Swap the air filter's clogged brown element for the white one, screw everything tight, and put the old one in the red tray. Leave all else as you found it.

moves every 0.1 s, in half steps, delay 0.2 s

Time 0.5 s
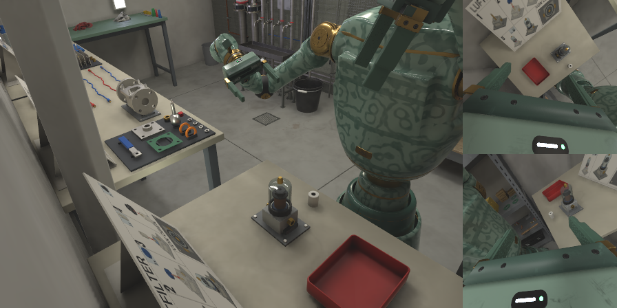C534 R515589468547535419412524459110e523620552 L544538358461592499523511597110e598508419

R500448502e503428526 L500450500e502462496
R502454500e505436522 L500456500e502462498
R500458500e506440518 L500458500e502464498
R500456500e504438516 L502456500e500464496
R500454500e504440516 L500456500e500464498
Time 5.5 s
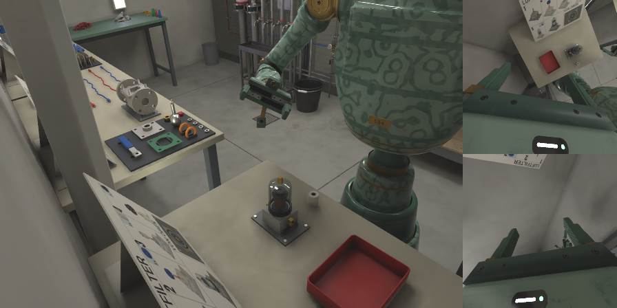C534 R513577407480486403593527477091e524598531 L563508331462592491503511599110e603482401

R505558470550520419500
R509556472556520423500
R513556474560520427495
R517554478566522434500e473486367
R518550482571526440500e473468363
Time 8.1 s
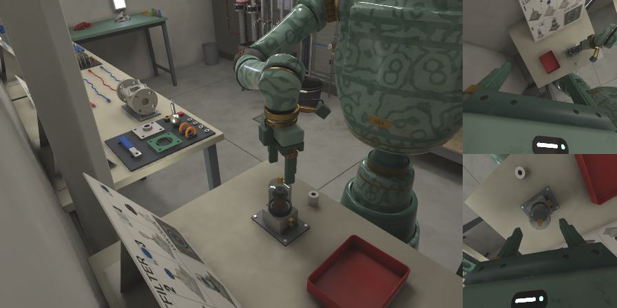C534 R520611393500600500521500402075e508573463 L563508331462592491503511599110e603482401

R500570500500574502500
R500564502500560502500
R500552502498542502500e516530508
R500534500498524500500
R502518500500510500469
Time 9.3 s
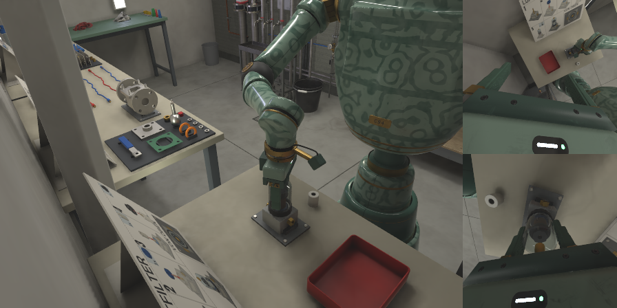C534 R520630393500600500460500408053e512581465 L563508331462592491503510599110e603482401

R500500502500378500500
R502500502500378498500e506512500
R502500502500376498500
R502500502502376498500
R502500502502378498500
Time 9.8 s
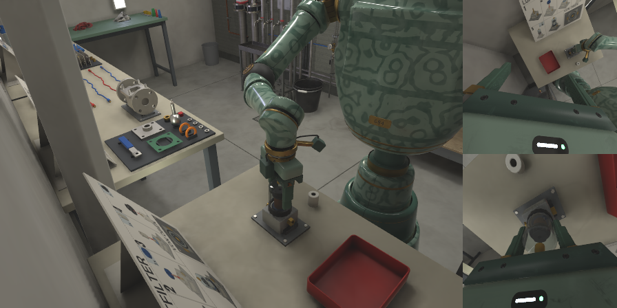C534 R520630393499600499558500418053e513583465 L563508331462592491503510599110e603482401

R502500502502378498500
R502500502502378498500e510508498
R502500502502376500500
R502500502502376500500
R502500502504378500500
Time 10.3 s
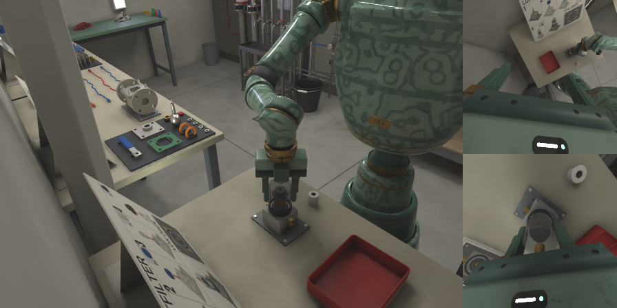C534 R520630393500600499599501516053e515585466 L563508331462592491503511599110e603482401

R502500502504378500500
R502500502502378500500e508508496
R502500502502376500500
R504500502502376500500
R504500502502378500500
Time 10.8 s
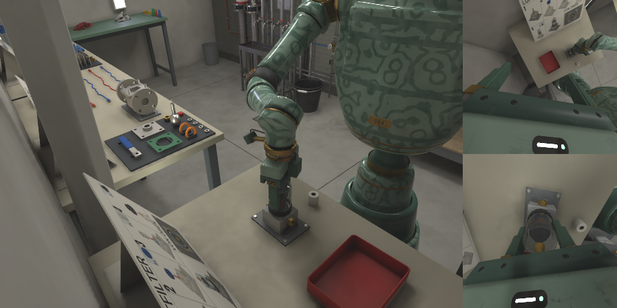C534 R520630393500600499529501596053e516586465 L563508331463592491503510599110e603482401

R504500502502378500500
R504502502502376502500e508506496
R502502502502376502500
R502502502502378502500
R502502504502378502500
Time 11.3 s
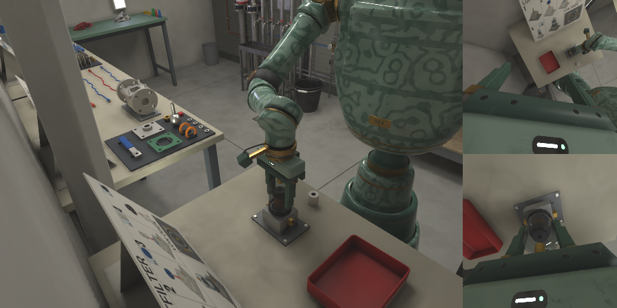C534 R520630393500600499427501568053e516587465 L563508331462592491503511599110e603482401

R502502504502378502500e508508498
R502502504502376502500
R502502502502376502500
R502502502502386502513
R502502502500426502500
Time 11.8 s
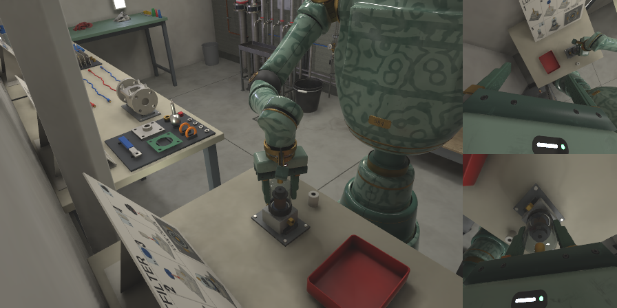C534 R520630393500600499407500464053e517588465 L563508331462592491503510599110e603482401

R502502502500478502500
R500498502500544502500
R498498502500594500500e502500498
R498500500500618500500
R500502500500622500500
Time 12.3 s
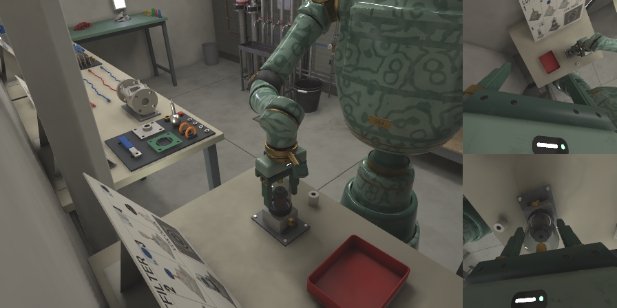C534 R520630393500600500406500465066e517588465 L563508331462592491503511599110e603482401

R502500500500624502500
R502500500500624502500
R500500500500622500500e498500500
R500500502500622500500
R500500502500622500500
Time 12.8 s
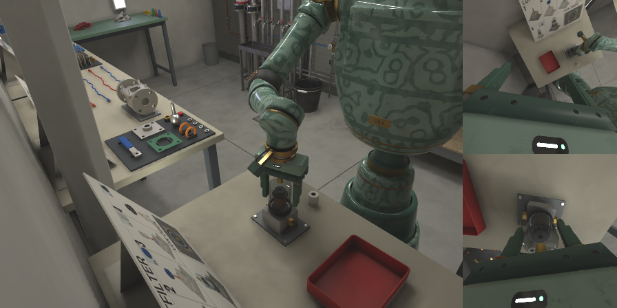C534 R520631393500600500427500569066e517587465 L563508331462592491503511599110e603482401

R500498500500622502500
R502498500500622502500e500498500
R502498500500622500500
R502500500500622500500
R500500502500624502500
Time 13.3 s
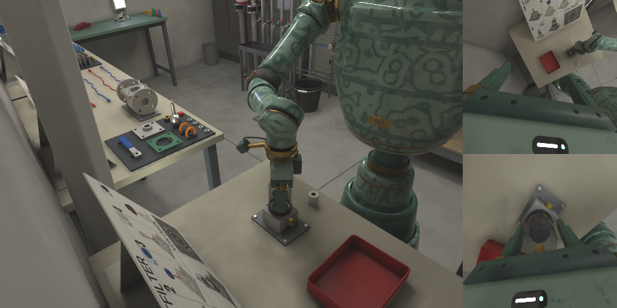C534 R520631393500600500530500596066e516586465 L563508331462592491503511599110e603482401

R500498502500622502500e498498502
R500498500498622500500
R502500500498622500500
R500500500500622500500
R500498500500622500500
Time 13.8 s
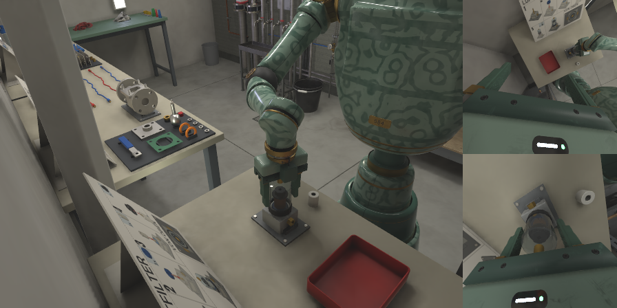C534 R520631393500600500599500515066e515585465 L563508331462592491503511599110e603482401

R500498502500622500500e498498500
R500498502500622502500
R500500500500622502500
R500498500498624500500
R500500502498624500500
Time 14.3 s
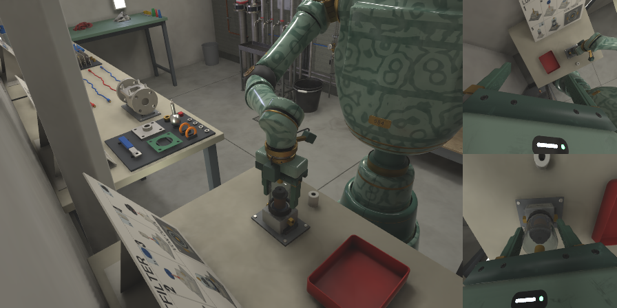C534 R520631393499600500557501418066e514583465 L563508331462592491503511599110e603482401

R500500502500622500500e498498500
R502498500500614500478
R502498500500572500500
R500498500500528500500
hold
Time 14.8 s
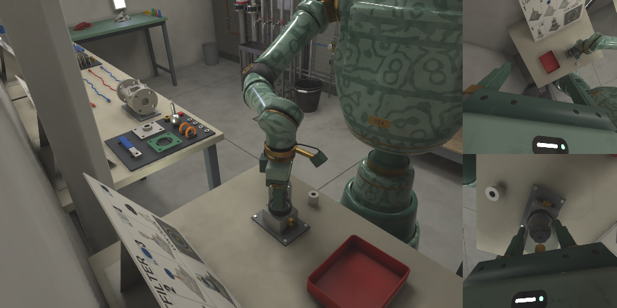C534 R520631393500600500464500407054e513582465 L563508331462592491503510599110e603482401

hold
hold
R502498502500450500500
R500498502500400500500
R500498502500378500500
R500498502500376500500e508510500
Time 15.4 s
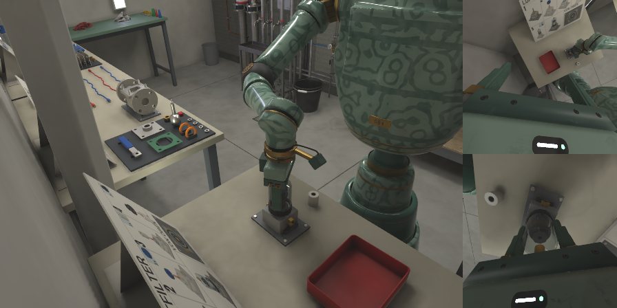C534 R520631393500600500484500401053e513582465 L563508331462592491503510599110e603482401

R502498502500376500500
R502498502500378498500
R502498502502378498500
R502498502502378498500
R502498502502378498500e508508498
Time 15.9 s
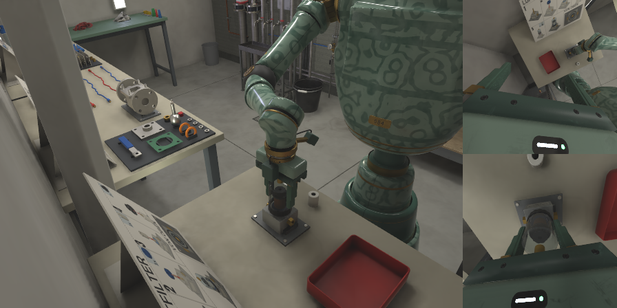C534 R520631393499600499582500443053e514584465 L563508331462592491503510599110e603482401

R502498502502378500500
R502498502502378500500
R502498502502378500500
R502498502504376500500
R502498502504376500500e508504496
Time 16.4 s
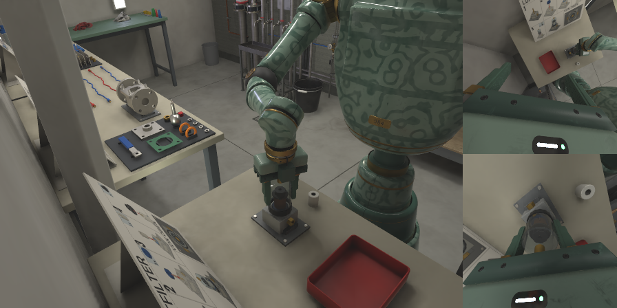C534 R520630393500600499588501548053e515586466 L563508331463592491503510599110e603482401

R502498502502378500500
R502498502502378500500
R502498502502378500500
R502498502502378500500
R502498502502378502500e508506496
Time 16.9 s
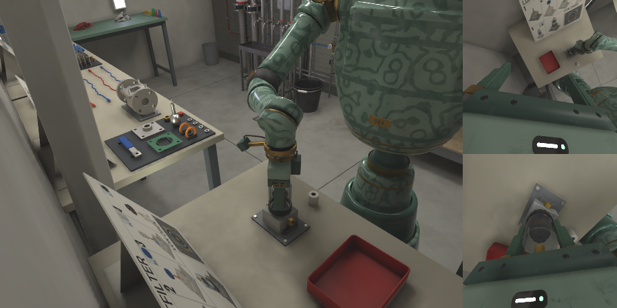C534 R520630393500600499495501600053e516587465 L563508331462592491503510599110e603482401

R502498502502376502500
R502498504502376502500
R502498504502378502500
R502500504502378502500
R502500504502378502500e506506498
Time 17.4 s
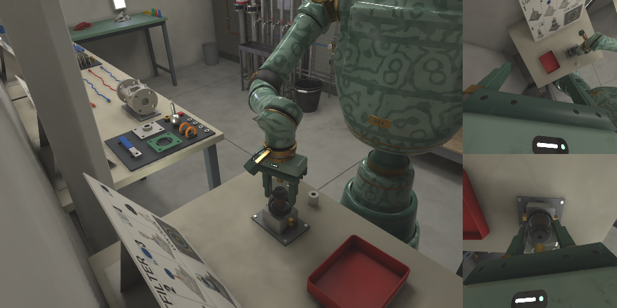C534 R520630393501600499408501539053e517587465 L563508331463592491503510599110e603482401

R502500502502378502500
R502500502500384502513
R502500502500426502500
R500498502502480502500
R500498500502544500500
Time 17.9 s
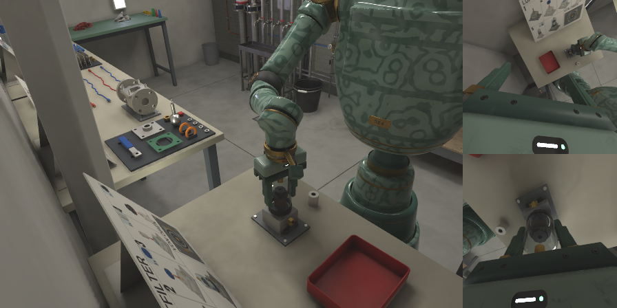C534 R520630393500600499421500439066e518588465 L563508331462592491503511599110e603482401

R500498500500594500500e502500500
R500498502500618502500
R500498502500622502500
R500500500500622502500
R500500500498622502500
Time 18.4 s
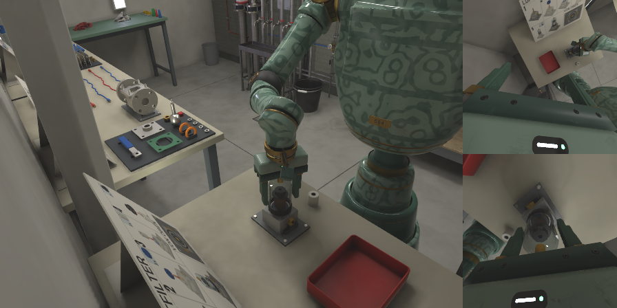C534 R520630393500600500400500497066e517587465 L563508331462592491503511599110e603482401

R500498500498624500500e498500502
R500498502500624500500
R502500502500622500500
R500500500500622502500
R500498500500622502500
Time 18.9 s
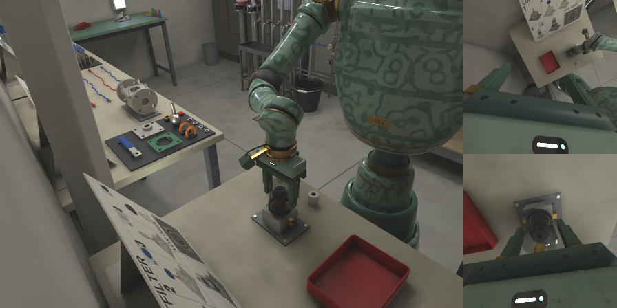C534 R520630393500600500454500589066e516586465 L563508331462592491503511599110e603482401

R502498500500622500500e500498500
R502498500498622500500
R502500500500622500500
R500498500500622500500
R500500502500622500500
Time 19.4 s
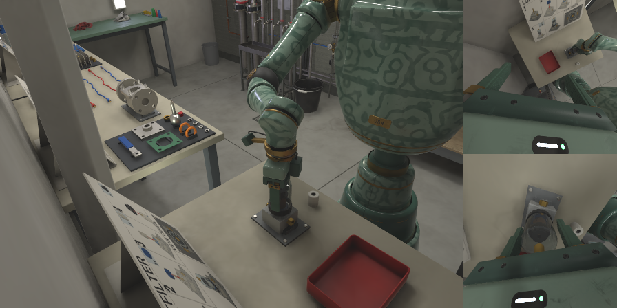C534 R520630393500600500559500581066e515585465 L563508331462592491503510599110e603482401

R500500502500624502500e498500502
R500498502500624502500
R500498500500622500500
R500498500498622500500
R500500500498622500500
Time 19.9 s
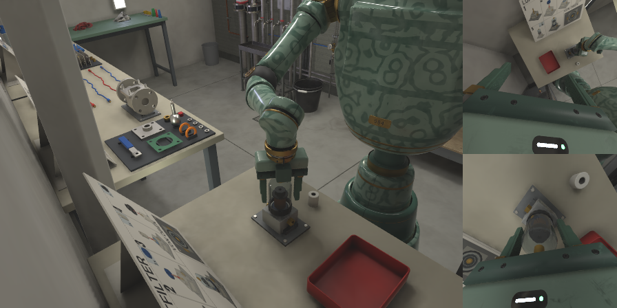C534 R520630393500600500598500482066e514584465 L563508331462592491503511599110e603482401

R502500500500622500500e498498500
R502498502500622500500
R502498500500622500500
R500498500500622502500
R500498500500614502478e498496500
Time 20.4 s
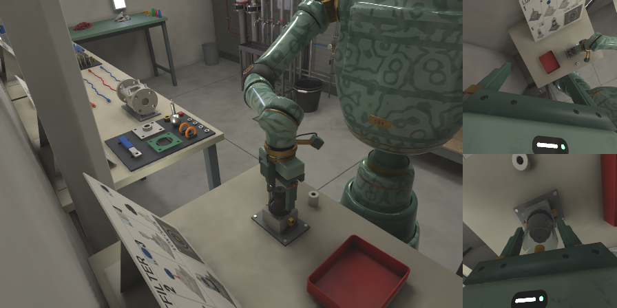C534 R520630393500600500527500404066e513582465 L563508331462592491503510599110e603482401

R500500502498574500500
hold
R500500502500504500500
hold
hold
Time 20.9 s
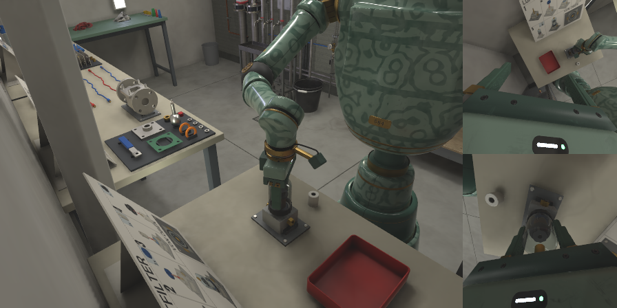C534 R520630393500600500462500408053e512582465 L563508331462592491503510599110e603482401

hold
R500500502500450500500
R500500502500400500500
R500500502500378498500
R500500502500376498500
R500500502502376498500e508510500
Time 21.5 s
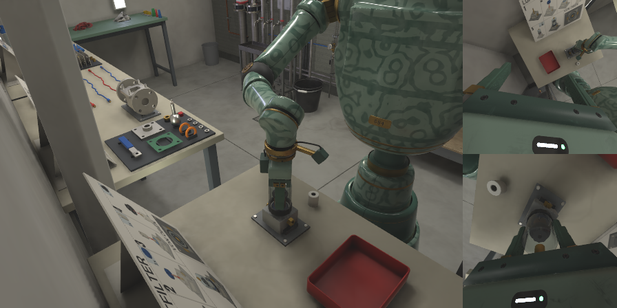C534 R520630393499600500506500400053e512582465 L563508331462592491503510599110e603482401

R502500500502376498500
R502500500502376498500
R502500500502378498500
R502500502502378498500
R502500502504376500500e510508496
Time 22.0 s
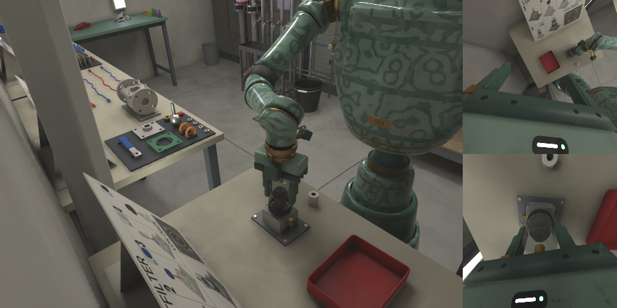C534 R520630393499600499593500462053e514584465 L563508331462592491503511599110e603482401

R502500502504376500500
R502500502504378500500
R502500502502378500500
R502500502502378500500
R504500502502376500500e508506496
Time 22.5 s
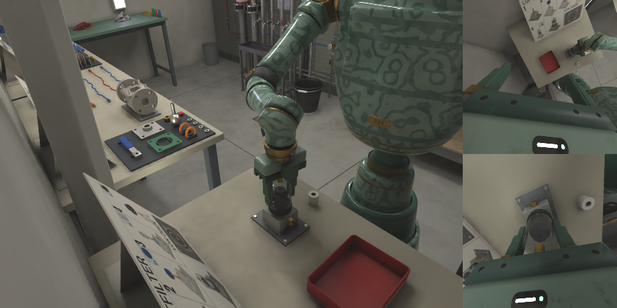C534 R520630393500600499575501566053e515585465 L563508331462592491503511599110e603482401

R504500502502376502500
R504500502502376502500
R504500502502378502500
R504500502502378502500e508506496
R504500504502376502500
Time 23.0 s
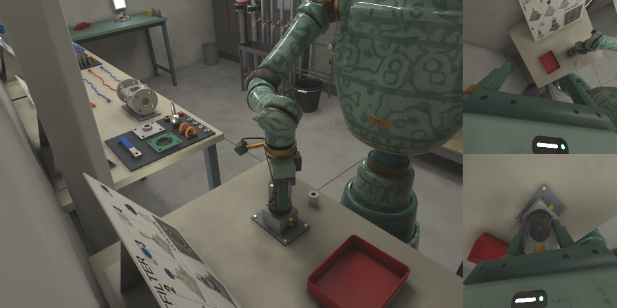C534 R520630393501600499473501596053e516586465 L563508331463592491503510599110e603482401

R502500504502376502500
R502500504502378502500
R502500504502378502500
R502500504500378502500e508508500
R502502504500376502500
